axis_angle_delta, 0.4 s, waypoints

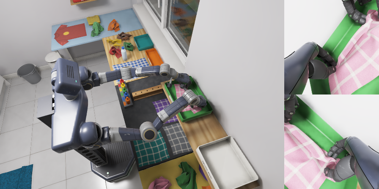R 755 -144 367, -4 4 -100, 99 16 -3, 30, tips 15 24 124, 23 69 125, 6 69 125, -10 40 66, -21 39 59. L 761 25 365, 26 0 -97, -88 41 -23, 0, tips 13 -44 124, 20 -57 126, 6 -58 124, -10 -43 56, -22 -42 51. Base. Camera 294 -591 1338, 12 55 -82, 95 -30 -6

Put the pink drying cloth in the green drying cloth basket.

right position: -0.3 0.0 0.1; rotation: 0.21 0.85 -0.49 3.4; gripper: 3.9; thumb: 0.1 -0.4 0.0; index: 0.0 0.4 0.0; middle: 0.0 0.4 0.0; ring: 0.0 0.0 0.0; little: 0.0 0.0 0.0
left position: 0.0 0.0 0.0; thumb: 0.7 -3.2 -1.7; index: 0.0 2.0 -0.9; middle: 0.0 1.2 -0.6; ring: 0.0 0.0 0.0; little: 0.0 0.0 0.0
base: 0.0 0.0 0.0
